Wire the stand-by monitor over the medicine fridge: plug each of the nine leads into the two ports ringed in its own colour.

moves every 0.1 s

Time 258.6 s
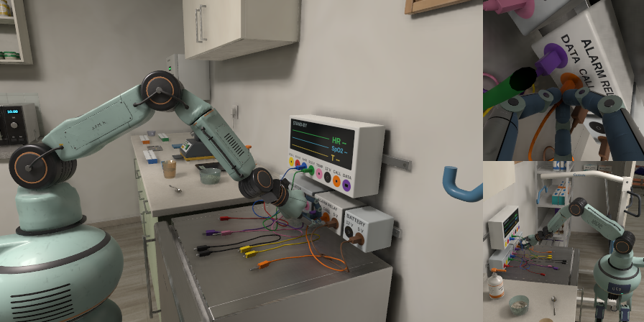C514 R559600474578555530557459429005t500488646i507504644m490505646e450504460

R508500504
R507499503
hold
R507500503
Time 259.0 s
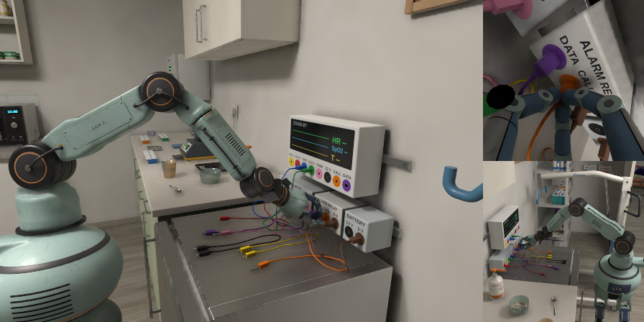C514 R560600474578556530557459429005t500488646i506503644m489504646e450504460

hold
Rt500505498i498499499m507497497
hold
R506500503
R503500502
R500500500500501500500t500504499m506498498
Rt500501500i499500500m502499500
Rt500499500i501500500m499500500
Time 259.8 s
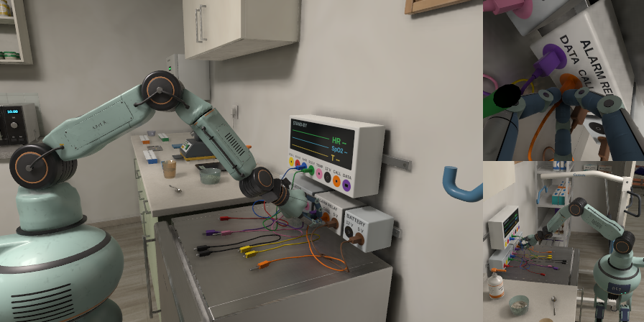C514 R559600474578556529557459429005t500488646i507504644m490505646e450504460

Rt500496500i503501500m497501500
Rt500494500i505503500m495502500
Rt500491500i509505501m492505500
R500500500i508505502m492506500
